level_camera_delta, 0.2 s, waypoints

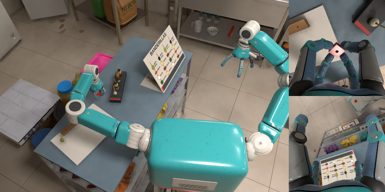R 436 878 885, 0 100 0, -99 0 12, 126, tips 0 -73 123, 72 0 123, 0 72 123, -72 0 123. L -346 1153 948, 1 100 1, 24 -1 97, 24, tips 0 19 121, 19 0 121, 0 -18 121, -18 0 122. Base. Camera 1313, -4 78 62, 100 5 0

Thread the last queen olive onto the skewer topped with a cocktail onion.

R500500500 L464509462500503500501t500500500i500500500m500500500r499500499
